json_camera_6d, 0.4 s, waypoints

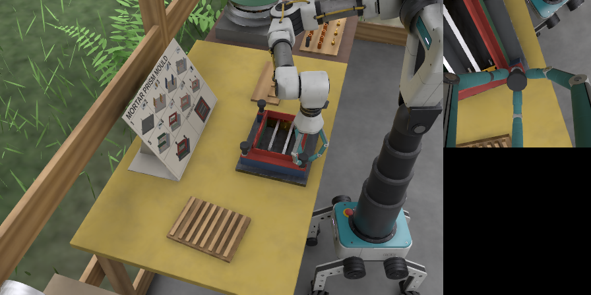R 257 31 1383, 4 67 74, 33 69 -64, 30, tips 0 -22 198, 18 11 199, -18 11 199. Base. Camera 1166, -4 -67 -74
{"arm": {"position": [0.257, 0.031, 1.383], "rotation": [0.943, -0.273, 0.189, 0.330, 0.694, -0.640], "gripper": 0.030, "thumb": [0.000, -0.022, 0.198], "index": [0.018, 0.011, 0.199], "middle": [-0.018, 0.011, 0.199]}, "base": [0.000, 0.000, 0.000]}

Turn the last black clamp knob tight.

{"arm": {"position": [0.257, 0.031, 1.383], "rotation": [0.943, -0.274, 0.190, 0.331, 0.694, -0.640], "gripper": 0.037, "thumb": [0.000, -0.024, 0.198], "index": [0.023, 0.014, 0.199], "middle": [-0.021, 0.012, 0.199]}, "base": [0.000, 0.000, 0.000]}
